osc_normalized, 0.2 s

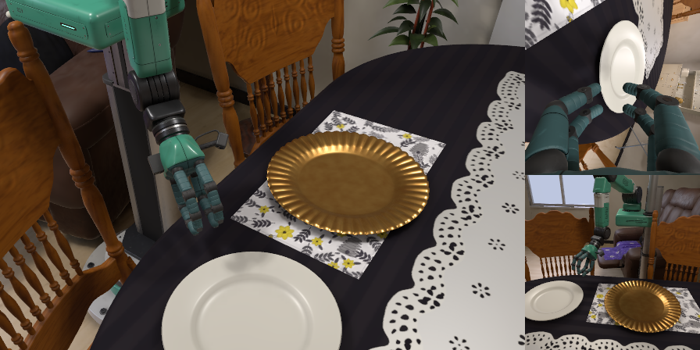R 308 552 85, 37 70 -61, 36 50 79, 31, tips 18 -24 147, 18 23 146, -18 23 147, -18 -23 147. Camera 756 947 670, -65 -41 -63, -54 84 1

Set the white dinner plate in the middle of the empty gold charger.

[0.005, 0.034, -0.072, -0.018, -0.056, 0.027, 0.51, 0.000, 0.000, 0.000, 0.000, 0.000, 0.000, 0.000, 0.000, 0.000, 0.000, 0.000, 0.000]
